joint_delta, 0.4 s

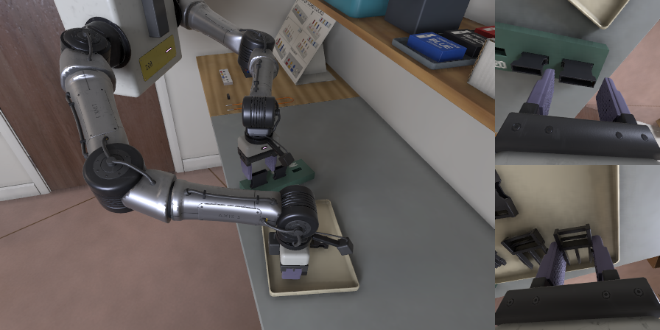R joints 66 50 -72 66 77 -83 -1, 605 -453 34, 1 0 -100, 27 -96 0, 38. L joints 77 -19 -88 60 76 -89 33, 472 -228 86, 0 0 -100, -71 -70 0, 59. Torso joints 271. Camera 633 -827 642, -23 72 -66, 96 29 -2

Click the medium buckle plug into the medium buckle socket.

R467571547673547556519492 L515536547540537489674491
